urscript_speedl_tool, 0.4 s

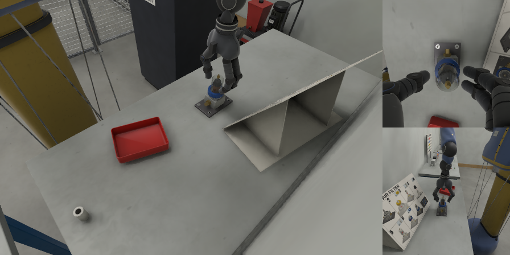R 107 477 590, 0 100 0, 63 0 -78, 62, tips 0 -43 176, 15 41 178, -15 42 178. Camera 590, 3 78 62, 100 -4 0

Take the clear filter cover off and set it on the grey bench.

speedl(in_tool([0.001, 0.000, 0.000, 0.00, 0.00, 0.00]), a=5)
rq_move(168)
set_thumb([0.000, 0.012, 0.000])
set_index([0.000, -0.014, 0.000])
set_middle([0.000, -0.011, 0.000])
